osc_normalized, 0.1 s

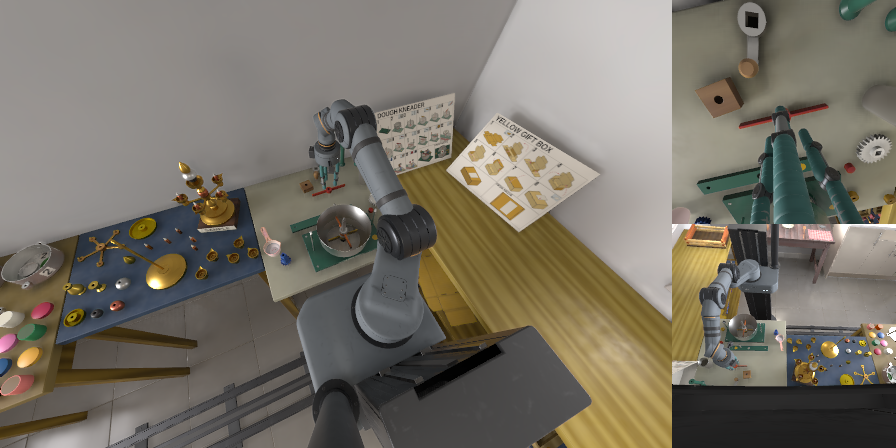R 664 -87 64, 0 0 -100, 52 -86 0, 45. Base. Head -22 58. Camera 4 143 822, 49 -20 -85, -37 -93 0

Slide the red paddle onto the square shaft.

[0.002, -0.008, -0.061, 0.000, 0.000, 0.000, 0.30, 0.000, 0.000, 0.000, 0.000, 0.000]
